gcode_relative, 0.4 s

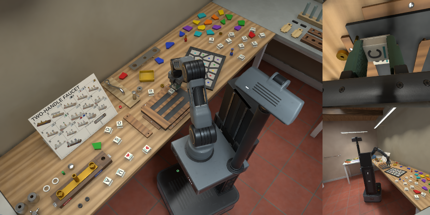R -39 -466 55, 0 0 -100, -37 93 0, 33. Base. Camera 520 523 1419, -24 -52 -82, -90 43 -1

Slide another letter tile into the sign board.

G91 G1 X0.6 Y0.6 Z-19.0 A-0.2 B0.7 C0.0 S21.9
